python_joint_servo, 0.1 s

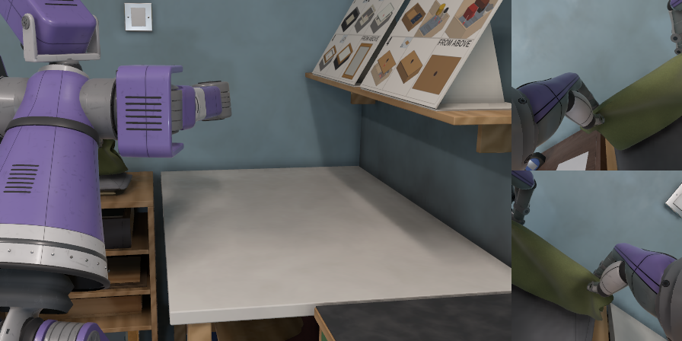R joints 120 18 -96 100 -162 63 -94, 627 97 142, 49 17 -86, 81 27 52, 2, tips 20 35 125, 20 53 126, 4 51 126, -13 48 122. L joints -29 116 45 126 14 -65 105, 584 284 142, 51 12 -85, -83 -19 -52, 3, tips 14 -31 125, 17 -49 125, 4 -49 125, -13 -48 122. Torso joints 342. Base. Camera -1135 -462 463, 97 6 -22, 6 -100 1
right.servo_j([2.091, 0.306, -1.677, 1.744, -2.832, 1.107, -1.636])
right.gripper.move(0.002)
right.move_thumb(0.020, 0.035, 0.125)
right.move_index(0.020, 0.053, 0.126)
right.move_middle(0.004, 0.051, 0.126)
right.move_ring(-0.013, 0.048, 0.122)
left.servo_j([-0.502, 2.024, 0.790, 2.203, 0.242, -1.134, 1.829])
left.gripper.move(0.003)
left.move_thumb(0.014, -0.031, 0.125)
left.move_index(0.017, -0.049, 0.125)
left.move_middle(0.004, -0.049, 0.125)
left.move_ring(-0.013, -0.048, 0.122)
torso.move(0.342)
base.move(0.000, 0.000, 0.000)

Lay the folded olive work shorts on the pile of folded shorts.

right.servo_j([2.076, 0.308, -1.698, 1.782, -2.854, 1.153, -1.600])
right.gripper.move(0.000)
right.move_thumb(0.017, 0.058, 0.116)
right.move_index(0.020, 0.038, 0.120)
right.move_middle(0.005, 0.044, 0.122)
right.move_ring(-0.013, 0.047, 0.122)
left.servo_j([-0.529, 2.014, 0.777, 2.237, 0.205, -1.161, 1.854])
left.gripper.move(0.000)
left.move_thumb(0.017, -0.054, 0.117)
left.move_index(0.019, -0.036, 0.119)
left.move_middle(0.004, -0.045, 0.122)
left.move_ring(-0.013, -0.046, 0.121)
